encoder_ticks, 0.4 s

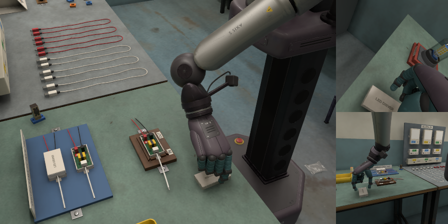R joints -69 71 -53 96 -71 -70 54, 425 356 36, 0 0 -100, -6 100 0, 32, tips 15 15 125, 15 79 126, 6 44 74, -10 40 66, -21 39 59. Torso joints 730. Base. Camera 720 787 615, -30 -72 -63, -92 39 0
1257,2861,1449,3145,1242,1250,2657,32,15,15,125,15,79,126,6,44,74,-10,40,66,-21,39,59,730,0,0,2048

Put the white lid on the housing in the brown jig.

1268,2884,1468,3133,1262,1261,2642,32,15,15,125,15,80,126,6,44,73,-10,40,66,-21,40,59,730,0,0,2048
